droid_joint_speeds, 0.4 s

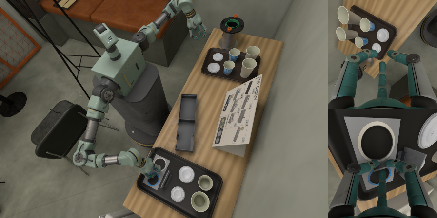R joints 19 74 -20 116 -143 90 -145, 452 -447 29, 40 0 -92, 80 -50 34, 21, tips 0 -18 147, 16 9 146, -16 9 146. L joints 91 81 -49 124 -134 136 -128, 382 415 293, 41 0 -91, -45 -87 -20, 27, tips 0 22 147, 19 -11 146, -19 -11 146. Torso joints 300. Base. Camera 706 -468 1130, -32 33 -89, 88 45 -15

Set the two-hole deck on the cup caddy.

[-0.01, 0.00, 0.00, 0.00, 0.00, -0.01, 0.00, 0.96, 0.000, 0.013, 0.000, -0.010, -0.004, 0.000, 0.010, -0.004, 0.000, 0.00, 0.00, 0.00, 0.00, 0.00, 0.00, 0.00, 0.81, 0.000, 0.000, 0.000, 0.000, 0.000, 0.000, 0.000, 0.000, 0.000, 0.000, 0.000, 0.000, 0.000]
